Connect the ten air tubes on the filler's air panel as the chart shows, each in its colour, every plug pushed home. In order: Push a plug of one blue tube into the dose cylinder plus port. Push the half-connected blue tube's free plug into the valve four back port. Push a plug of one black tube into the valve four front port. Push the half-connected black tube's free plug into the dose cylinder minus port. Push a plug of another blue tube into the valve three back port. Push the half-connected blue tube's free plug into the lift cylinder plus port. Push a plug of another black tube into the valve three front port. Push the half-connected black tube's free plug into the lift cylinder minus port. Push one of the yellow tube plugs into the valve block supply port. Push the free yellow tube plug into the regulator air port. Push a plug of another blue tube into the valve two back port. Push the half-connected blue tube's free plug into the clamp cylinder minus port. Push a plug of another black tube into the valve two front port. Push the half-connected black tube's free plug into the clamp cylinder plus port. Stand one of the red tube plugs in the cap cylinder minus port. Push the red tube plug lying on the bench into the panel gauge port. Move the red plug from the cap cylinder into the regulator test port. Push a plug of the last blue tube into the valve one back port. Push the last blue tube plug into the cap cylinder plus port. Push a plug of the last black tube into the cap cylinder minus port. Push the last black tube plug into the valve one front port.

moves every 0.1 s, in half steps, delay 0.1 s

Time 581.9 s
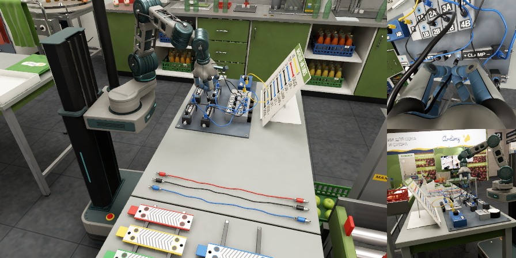C536 R516646531515593533408525469003t500489656i512500656m500510656r490500656e453564544

R501498497
Rt500505497i492500496m500491495r509500495
R503498497t500504498m500492496r508500496
hold
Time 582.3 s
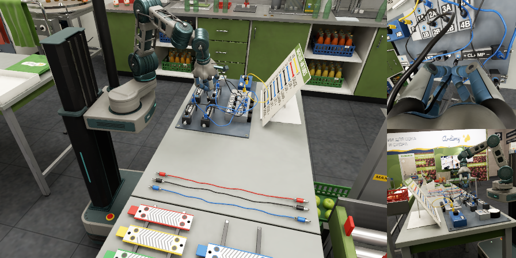C536 R516646530515593533408525469003t500489656i512500656m500510656r490500657e453564544

R503498497
hold
R501498497
Ri493500497
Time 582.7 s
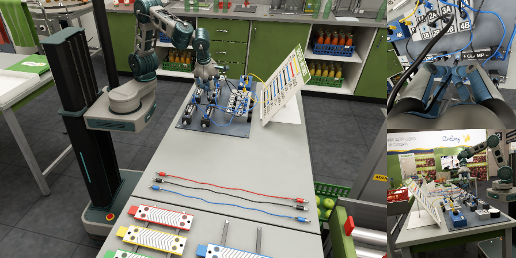C536 R517646530515593533408525469003t500489656i512500656m500510657r490500657e454564544

hold
R500498500r507500496
Rm500493496
Rt500504498
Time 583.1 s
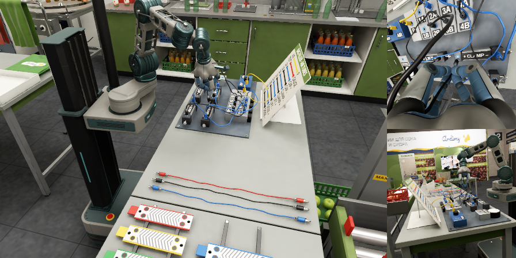C536 R517645530515593533408525469003t500488656i512500656m500511657r490500657e454564544

Ri494500497
Rm500493497
hold
hold
Rm500493496
hold
Rr506500497
Rm500494497
hold
Rm500493497r507500497
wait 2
R502500499
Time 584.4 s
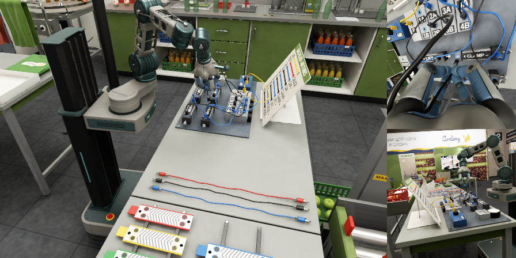C536 R517645530515593533408525469003t500488656i512500656m500511657r489500657e454564544

Rt500503499m500494497r506500497
R502500499i495500498r505500497
R504500498m500495497
R504500498i496500498r504500498
